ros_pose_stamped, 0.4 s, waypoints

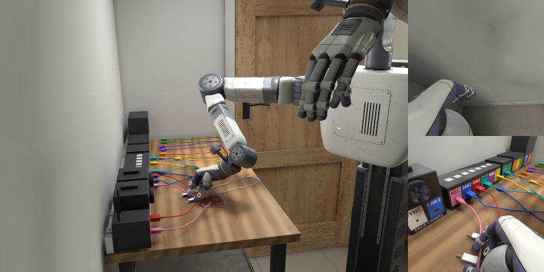R 467 -378 20, 59 -8 -80, -12 -99 1, 14, tips 15 27 124, 16 67 125, 6 44 74, -10 40 66, -22 39 60. L 602 170 433, 0 0 -100, -100 0 0, 96, tips 15 12 123, 21 -106 124, 4 -106 125, -13 -107 122, -28 -104 102. Base. Camera 1104 463 551, -61 -74 -29, -77 64 -2
right_pose: {position: {x: 0.4671, y: -0.3776, z: 0.0198}, orientation: {x: 0.947, y: -0.056, z: 0.314, w: 0.022}}
right_gripper: {position: 0.0138}
right_thumb: {thumb_x: 0.0153, thumb_y: 0.0265, thumb_z: 0.1241}
right_index: {index_x: 0.0157, index_y: 0.0671, index_z: 0.1253}
right_middle: {middle_x: 0.0062, middle_y: 0.0436, middle_z: 0.0744}
right_ring: {ring_x: -0.0096, ring_y: 0.0400, ring_z: 0.0657}
right_little: {little_x: -0.0216, little_y: 0.0391, little_z: 0.0598}
left_pose: {position: {x: 0.6015, y: 0.1697, z: 0.4327}, orientation: {x: 0.707, y: -0.707, z: 0.000, w: 0.000}}
left_gripper: {position: 0.0960}
left_thumb: {thumb_x: 0.0151, thumb_y: 0.0120, thumb_z: 0.1231}
left_index: {index_x: 0.0211, index_y: -0.1057, index_z: 0.1242}
left_middle: {middle_x: 0.0040, middle_y: -0.1062, middle_z: 0.1253}
left_ring: {ring_x: -0.0125, ring_y: -0.1069, ring_z: 0.1215}
left_little: {little_x: -0.0281, little_y: -0.1044, little_z: 0.1022}
base: {forward: 0.0000, left: 0.0000, turn_left: 0.000}

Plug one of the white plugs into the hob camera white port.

right_pose: {position: {x: 0.4679, y: -0.3765, z: 0.0136}, orientation: {x: 0.947, y: -0.056, z: 0.314, w: 0.022}}
right_gripper: {position: 0.0060}
right_thumb: {thumb_x: 0.0152, thumb_y: 0.0317, thumb_z: 0.1241}
right_index: {index_x: 0.0158, index_y: 0.0604, index_z: 0.1254}
right_middle: {middle_x: 0.0061, middle_y: 0.0436, middle_z: 0.0745}
right_ring: {ring_x: -0.0097, ring_y: 0.0399, ring_z: 0.0657}
right_little: {little_x: -0.0215, little_y: 0.0391, little_z: 0.0598}
left_pose: {position: {x: 0.6016, y: 0.1703, z: 0.4326}, orientation: {x: 0.707, y: -0.707, z: 0.000, w: 0.000}}
